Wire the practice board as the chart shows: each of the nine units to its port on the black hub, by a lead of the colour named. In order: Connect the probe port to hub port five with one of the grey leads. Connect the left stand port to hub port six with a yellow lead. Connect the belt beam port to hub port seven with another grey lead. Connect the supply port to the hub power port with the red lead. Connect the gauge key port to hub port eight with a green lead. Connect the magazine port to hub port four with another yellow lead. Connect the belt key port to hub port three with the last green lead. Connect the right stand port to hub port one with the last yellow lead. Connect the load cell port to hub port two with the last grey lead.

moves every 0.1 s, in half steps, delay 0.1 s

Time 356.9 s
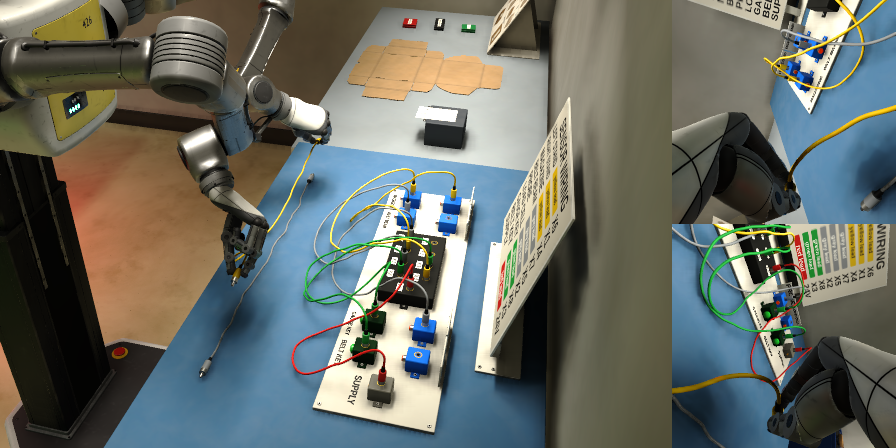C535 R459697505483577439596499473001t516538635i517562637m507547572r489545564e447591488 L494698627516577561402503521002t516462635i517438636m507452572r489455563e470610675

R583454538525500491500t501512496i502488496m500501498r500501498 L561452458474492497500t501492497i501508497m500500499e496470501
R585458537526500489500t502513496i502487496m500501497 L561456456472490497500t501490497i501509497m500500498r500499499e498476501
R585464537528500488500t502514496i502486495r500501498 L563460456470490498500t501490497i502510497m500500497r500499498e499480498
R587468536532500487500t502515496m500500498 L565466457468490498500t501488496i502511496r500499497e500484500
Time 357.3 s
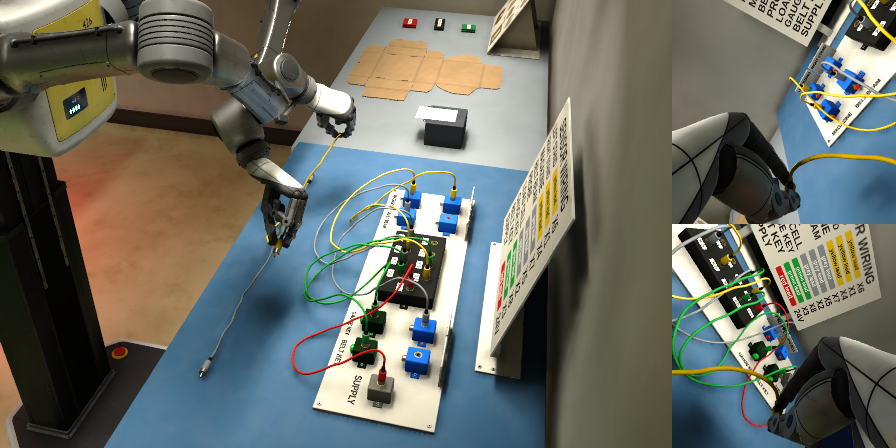C535 R479688514488587452596498472001t516538635i517562636m507548570r489546562e444584484 L508688617513587547401508514001t516462634i517438636m507452571r489455564e469603675

R587472536532500487500t502515496r500501498 L567470457466490497500t501488496i502512496m500500498r500499498e502494493
R584478535532500487500t502515495 L565476457464488497500t501488496e503504495
R582482536533500485500 L563482458464488497500t501488496e506510490
R582488536533500485500 L563486458464488495500t501488496r500500499e506514492
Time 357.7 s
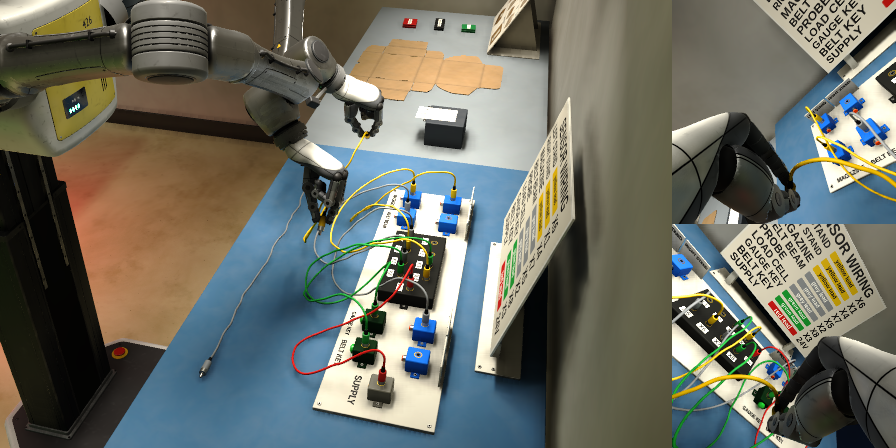C535 R498682523495596473596496471001t516538635i517562636m507548568r489547560e443584481 L523682607511596525401510503001t517462634i517438636m507452569r489454561e470601674

R580492534534500487500 L563488458464488495500
R578494535534500487500 L562494460466488497500
R577498533534500487500 L560496461466488497500
R577502533533500485500 L558500461466488497500
